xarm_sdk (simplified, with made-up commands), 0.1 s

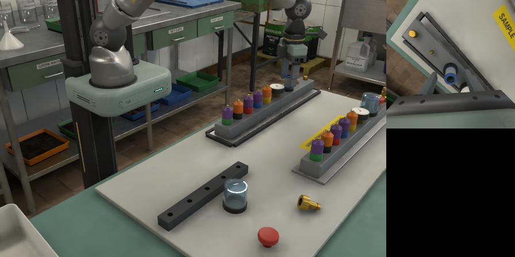R 524 336 94, -1 0 -100, 79 -61 0, 64. Camera 1079 -722 542, -59 65 -48, 74 68 0
arm.set_servo_cartesian([524.3, 335.9, 93.7, -179.9, 0.4, 52.4])
arm.set_gripper_position(496)

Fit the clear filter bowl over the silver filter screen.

arm.set_servo_cartesian([524.3, 335.9, 100.7, -179.9, 0.3, 52.4])
